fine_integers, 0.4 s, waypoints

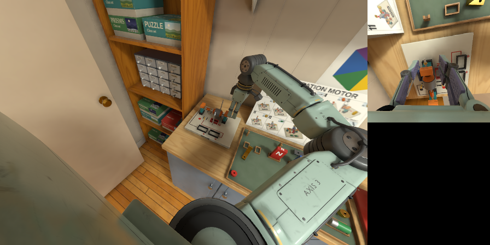R 789 66 127, 3 -1 -100, -99 16 -3, 46. Base. Camera 225 42 560, 59 36 -72, 52 -85 0
78947,6631,12697,-20168,23812,-391,4617,0,0,0

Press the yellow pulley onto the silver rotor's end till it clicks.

75141,-4731,12754,-13908,27120,-1312,5303,6,2,0
